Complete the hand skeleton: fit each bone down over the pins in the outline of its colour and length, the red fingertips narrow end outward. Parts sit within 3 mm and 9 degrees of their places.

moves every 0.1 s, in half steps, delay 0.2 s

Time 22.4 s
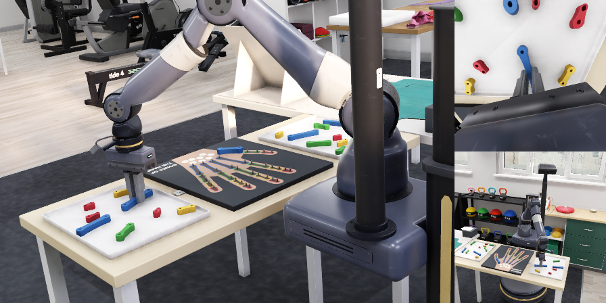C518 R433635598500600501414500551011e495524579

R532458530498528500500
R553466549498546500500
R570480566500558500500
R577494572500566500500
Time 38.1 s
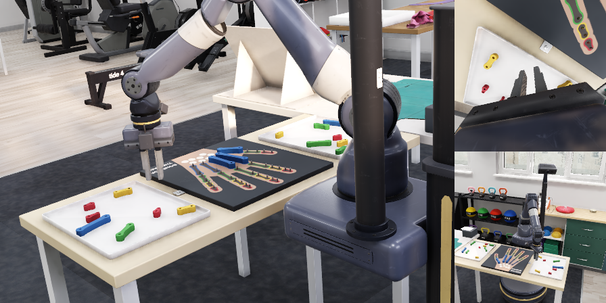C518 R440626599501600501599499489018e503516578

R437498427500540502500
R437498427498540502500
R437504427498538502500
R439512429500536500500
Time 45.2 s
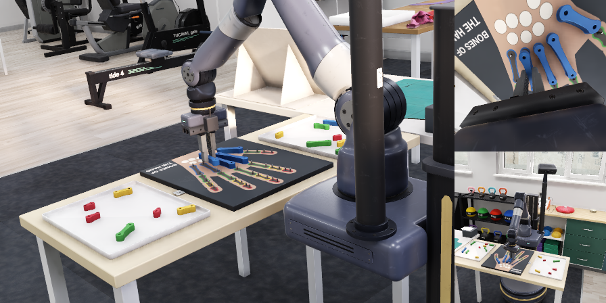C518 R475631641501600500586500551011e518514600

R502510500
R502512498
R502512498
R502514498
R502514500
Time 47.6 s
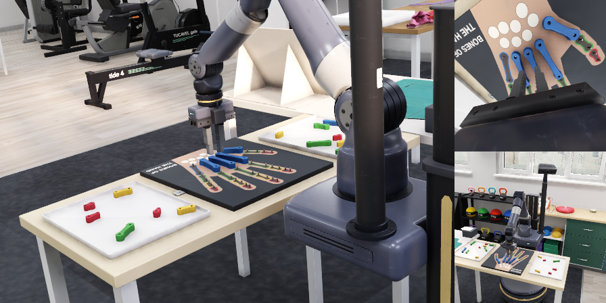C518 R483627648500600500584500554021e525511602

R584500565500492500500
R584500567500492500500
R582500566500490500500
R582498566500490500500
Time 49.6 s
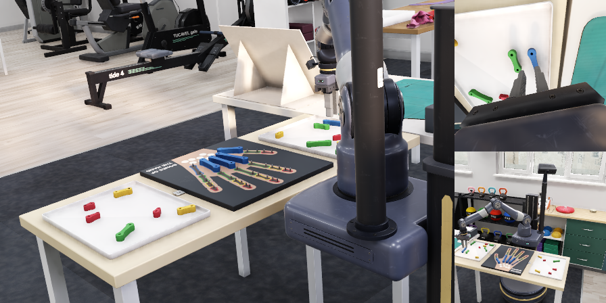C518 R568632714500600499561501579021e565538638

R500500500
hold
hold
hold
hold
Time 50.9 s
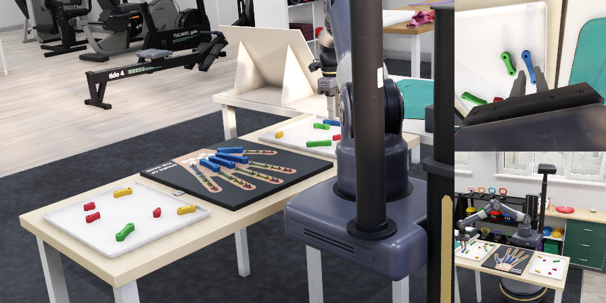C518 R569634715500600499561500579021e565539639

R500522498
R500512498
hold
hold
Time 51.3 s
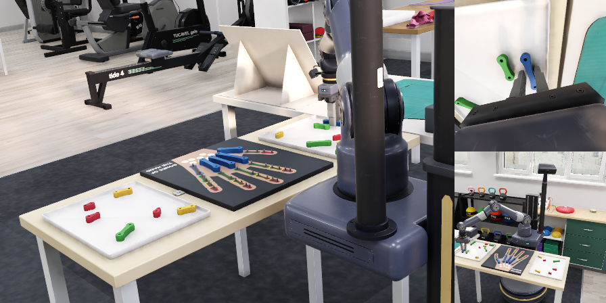C518 R569638715500600499561501579021e565541640

R500498498500498500479
hold
hold
hold
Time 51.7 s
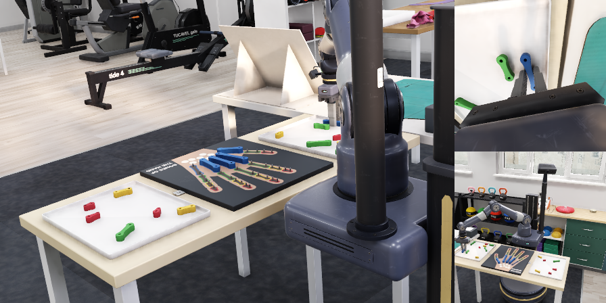C518 R569638715500600499560501580011e565541640

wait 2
R500486498
R500472498
R497458495
R488454490500502500500
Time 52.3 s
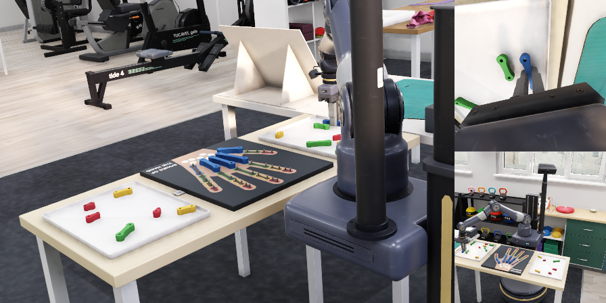C518 R569637715500600499560501580011e565540639

R464458472500506500500
R443466454500510500500
R425480439500514500500
R414492433500514500500
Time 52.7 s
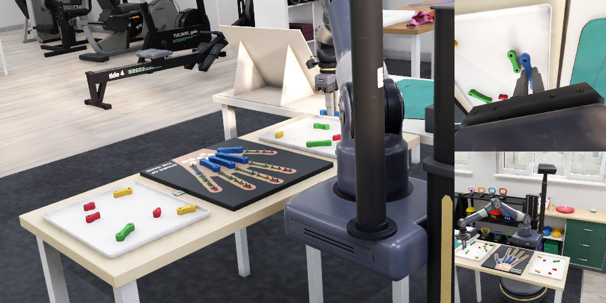C518 R563628711500600500563500578011e561531634

R410498430500514500500
R410498430500516500500
R412498431500516500500
R412498433500514502500
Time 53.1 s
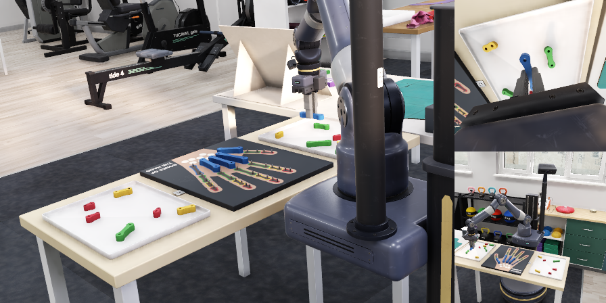C518 R545627697501600500571500571011e551522625

R412498431498514502500
R412498431498514500500
R410498430500514500500
R412498431500514502500
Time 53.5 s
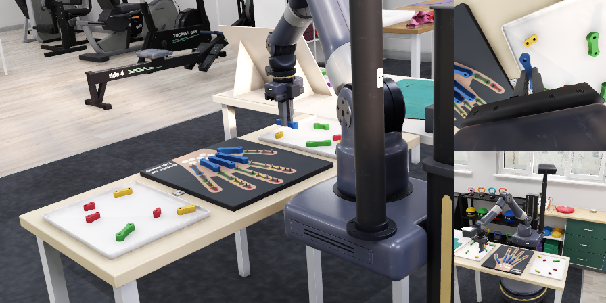C518 R525627682501600500578500562011e542516618

R414498433500514502500
R412500433500516500500
R410498430500516500500
R414498431500514502500
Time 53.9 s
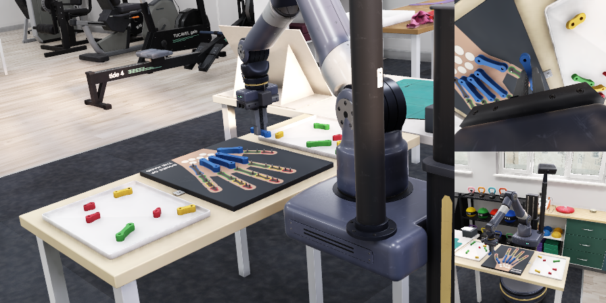C518 R505627668501600500585500553011e533513610

R412500431500514502500
R412500431500514502500
R412502431500514500500
R416508433498514500500
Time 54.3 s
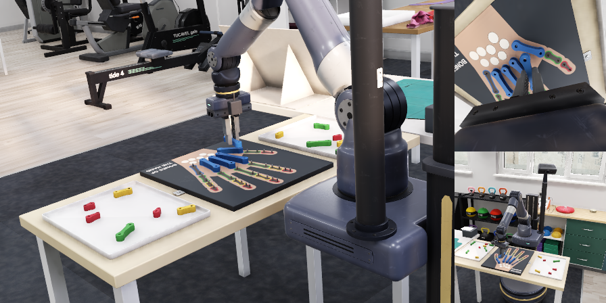C518 R486627653501600500590499543011e524513603

R428516443498512502500
R444518456500510502500
R470514475
R489510490
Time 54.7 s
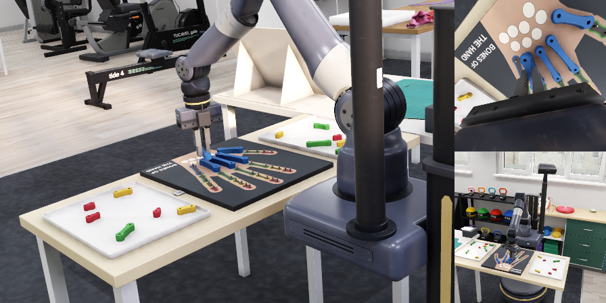C518 R468629641501600500594499534011e515516599

hold
hold
hold
hold
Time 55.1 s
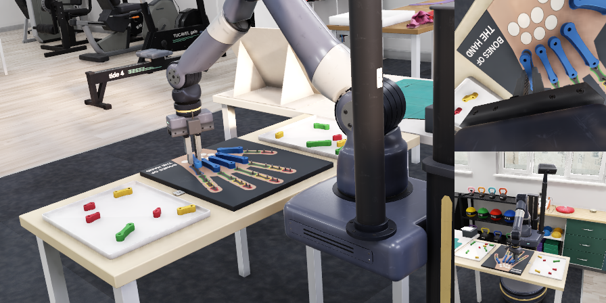C518 R466631639500600500594500533011e514517598

R502500500
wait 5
R504498501
hold
hold
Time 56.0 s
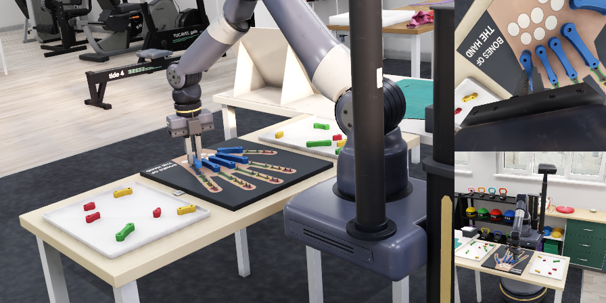C518 R466631639501600500594500533011e514517599

hold
R504504499500502500500
R504510501
R502514500
R500512500
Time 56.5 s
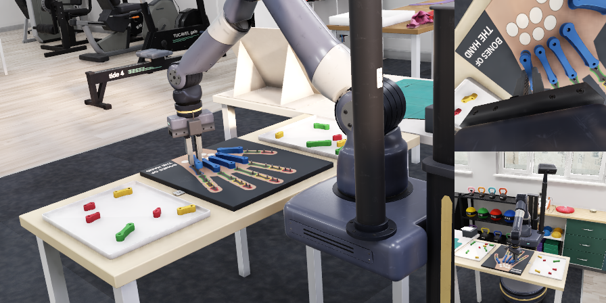C518 R466633639501600500595499532011e513517599

R502512498
R502512498
R502508500
R502502500
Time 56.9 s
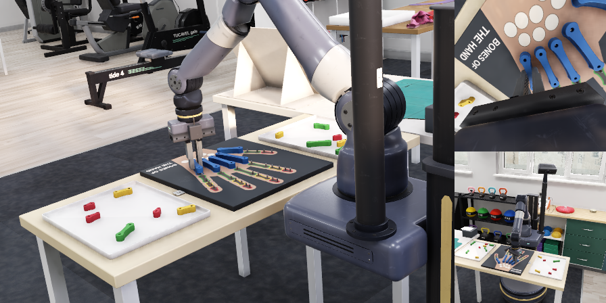C518 R466636639501600500595499532011e512519600

hold
hold
R502500498500500500510
R502500500500500500507
R502498500
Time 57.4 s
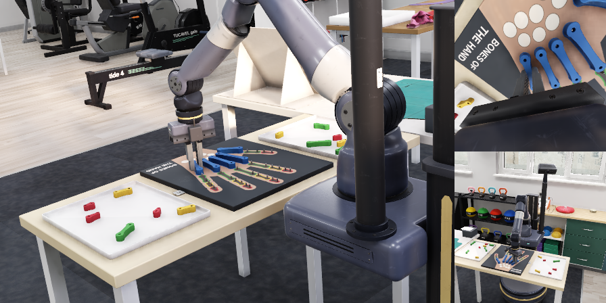C518 R466636639500600500595500532012e512519600

hold
hold
hold
R502488498
R502478498
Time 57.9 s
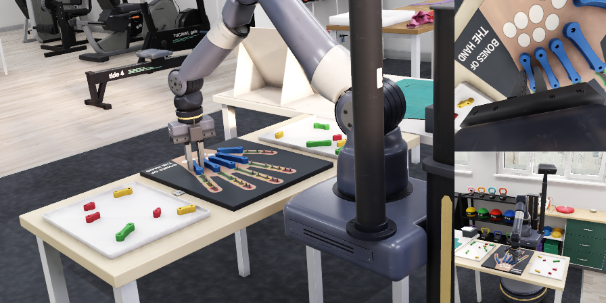C518 R466636639501600500595500532018e512519600

R506470499500502500500
R514464502500504500505
R541466507500512500500
R571472510500522500500
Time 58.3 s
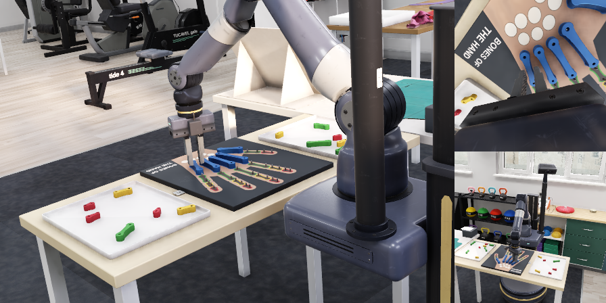C518 R467630639501600500595499531018e515516598

R591484513500530500500
R603494515500534500500
R605500516500534500500
R607500516500534500500
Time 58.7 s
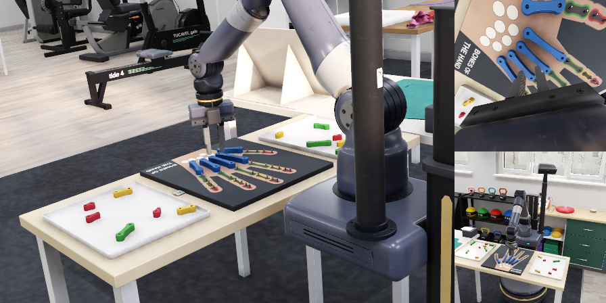C518 R485627641500600500599500511023e526509597

R603498515500532500500
R605498514500534498500
R607500516500534498500
R605500516500534500500
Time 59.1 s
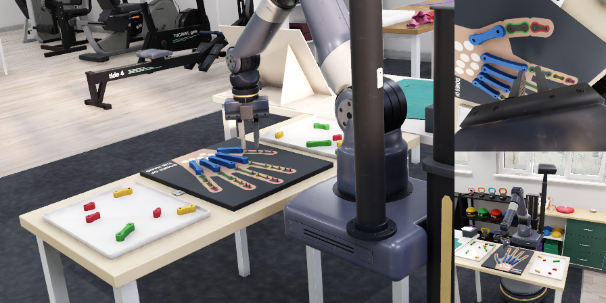C518 R508627644500600500599500485023e537505598

R603498515500534500500
R607498514500534498500
R607500516500534498500
R605500516500534498500
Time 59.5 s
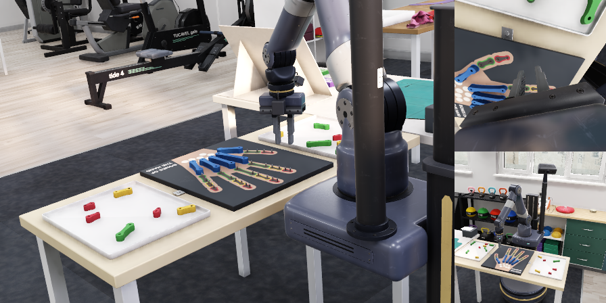C518 R530627647500600499592500461023e548502598

R605504516500534498500
R603512515500532498500
R589520513500526498500
R567524509500520498500
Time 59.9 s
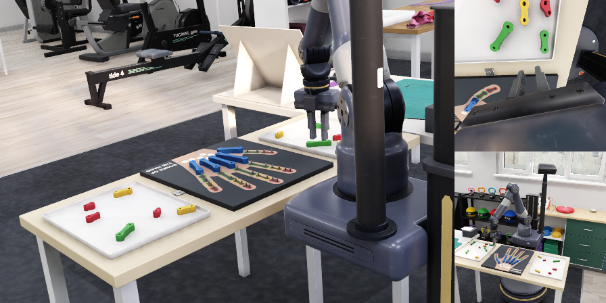C518 R553628650500600499579500439023e558502600

R537522506500512500500
R514516502500506500500
R502508500
hold
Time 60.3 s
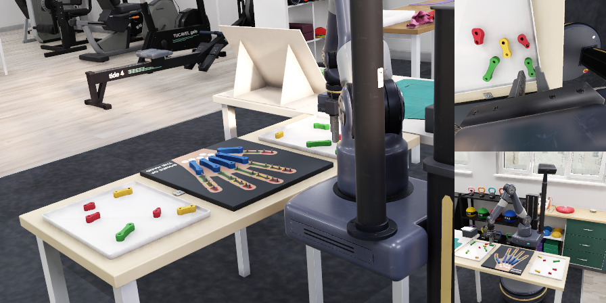C518 R562632651500600499572500431023e562504604

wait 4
R498500500
hold
hold
hold
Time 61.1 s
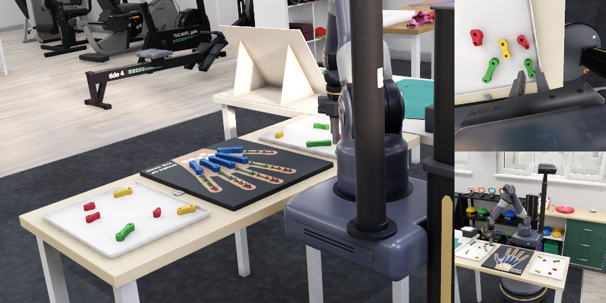C518 R562633651500600499572499431023e562504605

R500508498
R500516498
R500516498
R500510500
R500504500
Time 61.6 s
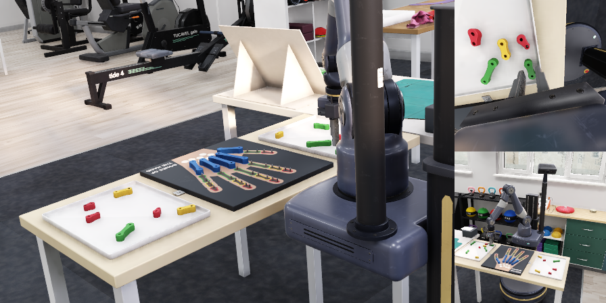C518 R562635651500600499572499431023e562506607

R498502502
R495500503
R495500505
hold
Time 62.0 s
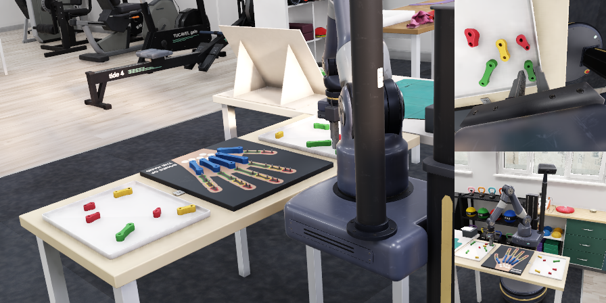C518 R562636651500600499572499431023e561506607

R498504502
R498510500
R500512500
R500508498
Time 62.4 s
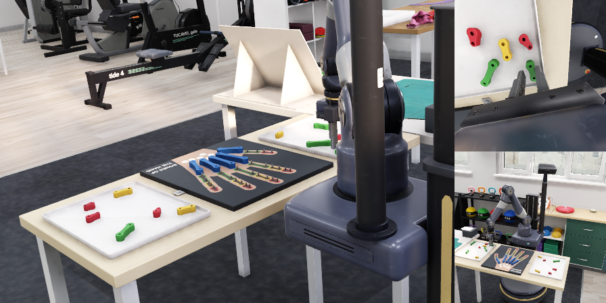C518 R561637652500600499572499431023e561507609

hold
hold
R500498500500500500477
hold
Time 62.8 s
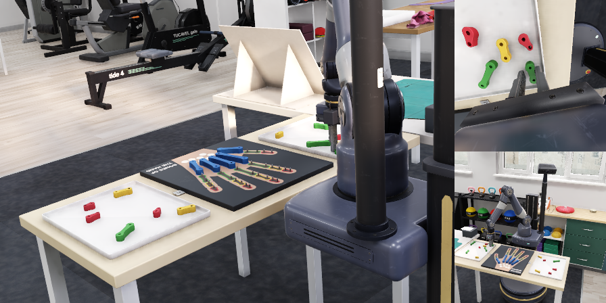C518 R561638652500600499572499431023e561507609

hold
hold
hold
hold
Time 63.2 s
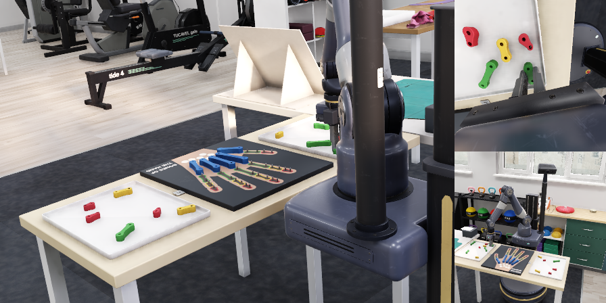C518 R561638652500600499572499431013e561507609

R502488500
R500474500502498500500
R496460499502496500500
R490456500500490500500
R469460505498468500500
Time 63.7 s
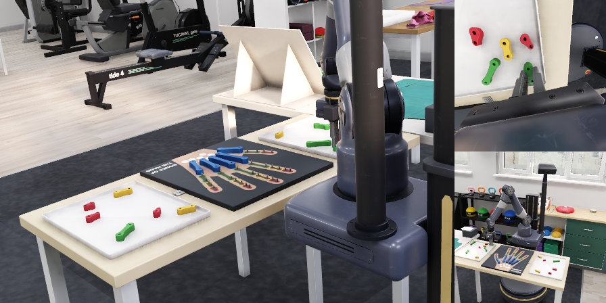C518 R561633652500600500573500432013e561505605

R446468509500444500500
R429482512500428500500
R423494513500420500500
R418500515500416500500
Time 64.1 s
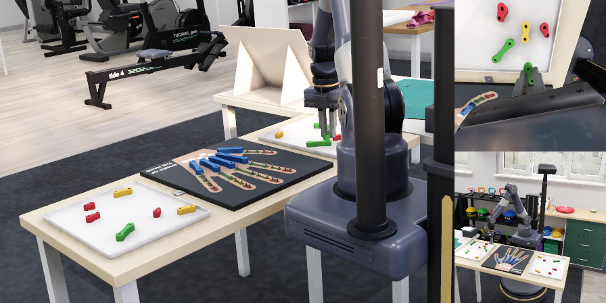C518 R550627654501600500593499463013e556503601

R418500515500416502500
R421500513500418502500
R419500513500416500500
R420500515500416500500
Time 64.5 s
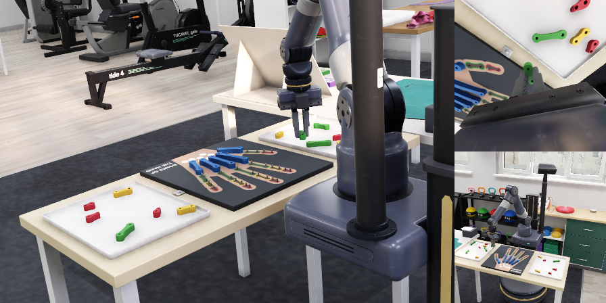C518 R533627658501600500597500525013e548505604

R420500515500416502500
R421504513500418502500
R421508511500420502500
R433514511500430502500
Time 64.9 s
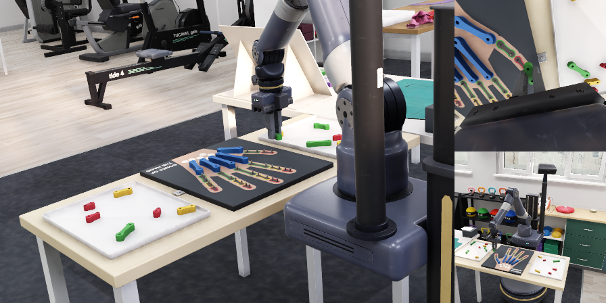C518 R515627661501600499563500577013e539509607

R450518510500446500500
R473516506502468500500
R492510501
R500504498500498502500
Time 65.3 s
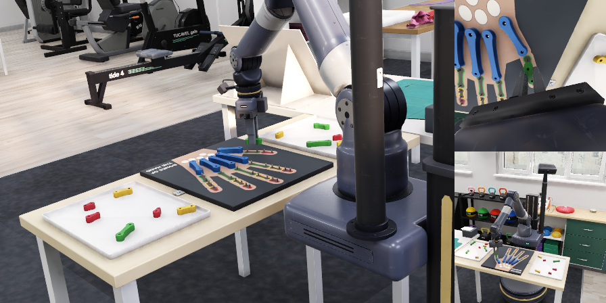C518 R504631664501600500527500596013e533514611

hold
hold
hold
hold
hold
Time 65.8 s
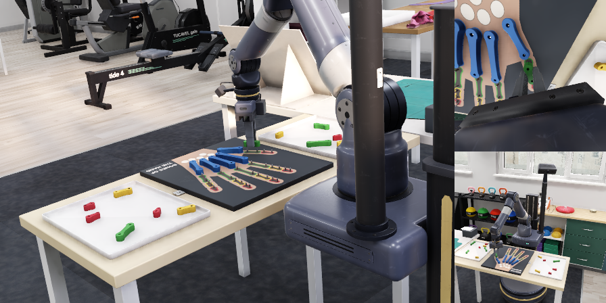C518 R504631664500600499526500596013e533514611

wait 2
R500502500500504500500
R498504500500508500500
R498506500
R500508500
R502510500
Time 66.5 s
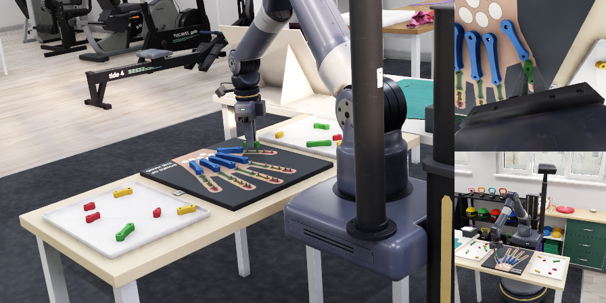C518 R503632664500600499530500595013e532515611

R502512498
R502512498
R500512498
R500508498
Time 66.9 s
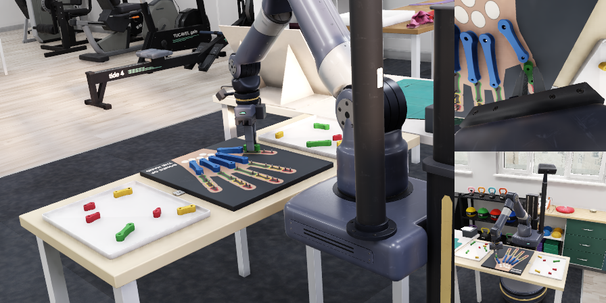C518 R503635664500600499530501595013e531516613

hold
hold
R500502500500500500510
R500500500500500500509
hold
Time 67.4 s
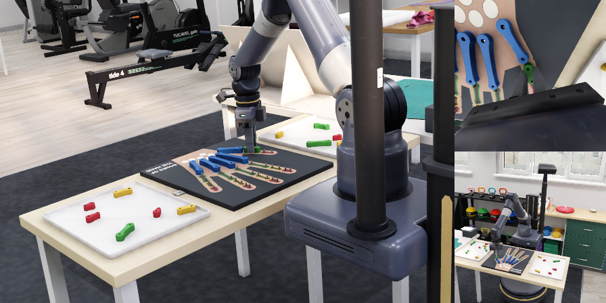C518 R503636664500600500530500595013e531517613

hold
R502498498
hold
hold
hold
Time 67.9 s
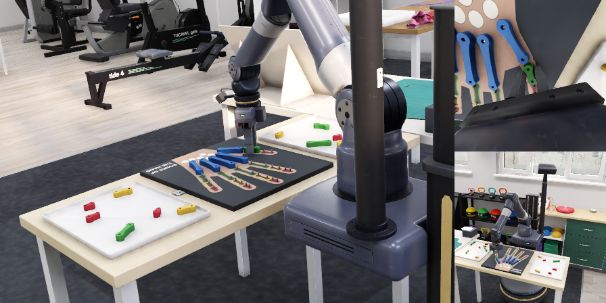C518 R503636664500600500530500595022e531517613

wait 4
R502488498
R502478498
R501468496500502500500
R494464489500506500497
R479466466500514500500
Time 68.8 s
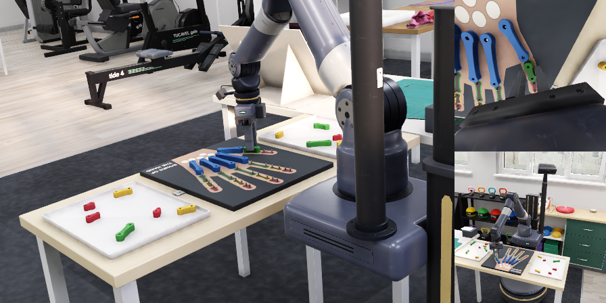C518 R503632664500600500530500595022e532515611

R463474441500524500500
R452486423500532500500
R447494416500536500500
R445498414500536500500
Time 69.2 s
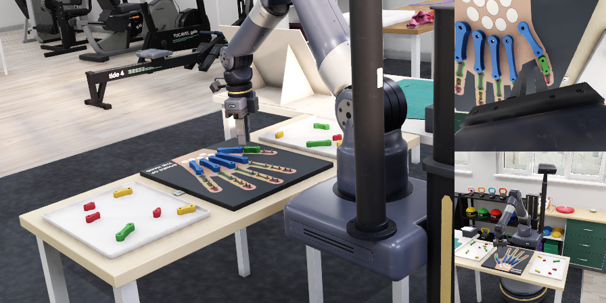C518 R496627653501600500546500589019e530510603

R445500414500536502500
R446500412498538502500
R448498412498538500500
R444498412500538500500
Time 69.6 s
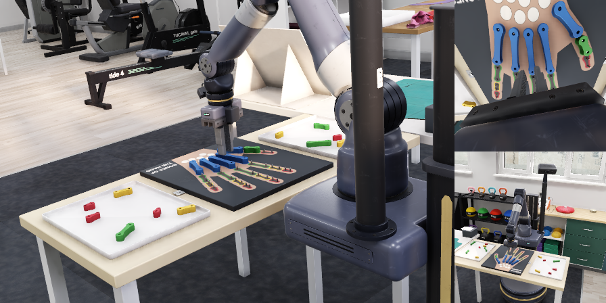C518 R483627634500600500568500573019e525507594

R445498414500536502500
R445500414500536502500
R446500412498536500500
R446500412498538500500
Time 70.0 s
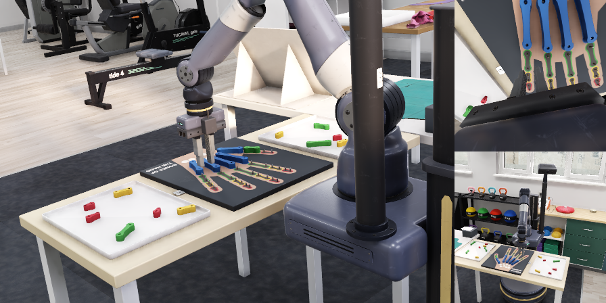C518 R471627615500600501586499551019e520507585

R447498414500538502500
R445498414500536502500
R447498414500536502500
R447500414498538500500
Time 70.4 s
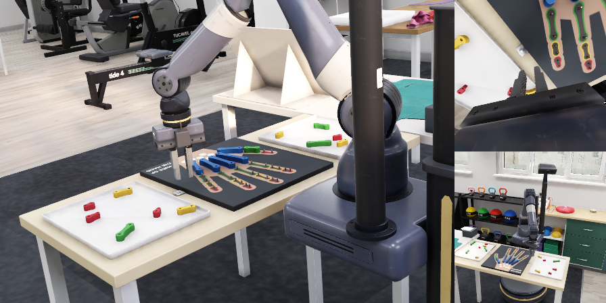C518 R458627597500600501597499526019e513508576

R445498414498538500500
R445498416500536502500
R447500414500536502500
R448506412500538500500
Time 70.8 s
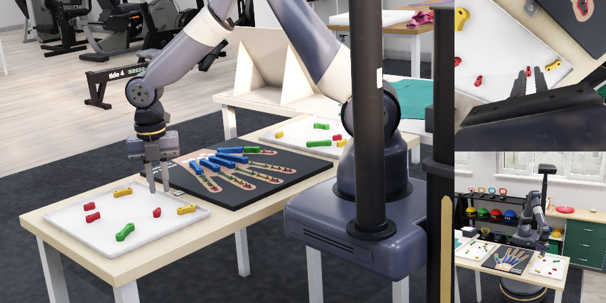C518 R445627578501600501600499498019e507511568

R449512416500536500500
R457518430500530502500
R468522448498524502500
R483520471498514502500
